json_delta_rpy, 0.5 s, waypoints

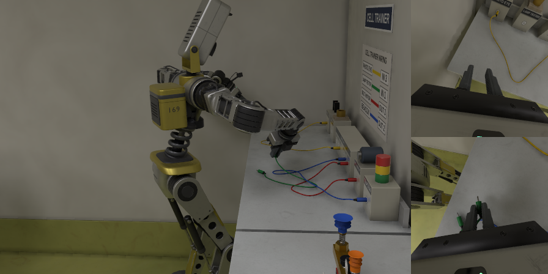R 280 -255 66, -2 61 -79, 100 2 -1, 12. L 437 286 152, 68 -24 -69, -34 -94 0, 28. Base. Camera -529 -1664 600, 33 90 -27, 93 -36 -5

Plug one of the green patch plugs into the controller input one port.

{"right": {"position": {"x": 83.5, "y": 42.9, "z": 2.1}, "rotation": {"roll": 0.0, "pitch": 0.0, "yaw": -34.9}, "grip": 0.00}, "left": {"position": {"x": 0.1, "y": -0.1, "z": -0.1}}}
